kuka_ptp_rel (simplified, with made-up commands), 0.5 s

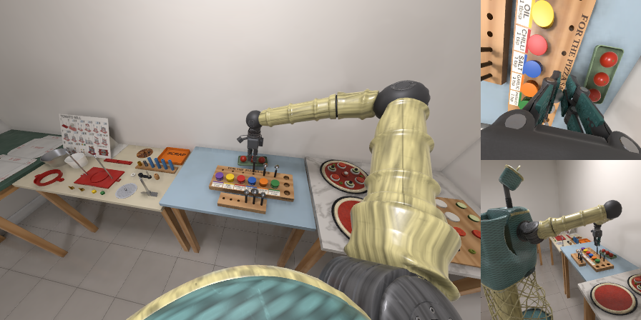R joints 119 56 47 104 -79 -68 -15, 725 -376 157, 1 0 -100, 82 -57 1, 13. Torso joints 704. Base. Head -24 41. Camera 127 -35 740, 69 -31 -66, -41 -91 0

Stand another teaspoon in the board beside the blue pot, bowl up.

PTP_REL {A1 -0.66, A2 -0.22, A3 -0.44, A4 -0.11, A5 -0.34, A6 0.94, A7 0.27}
GRIP(7.0)
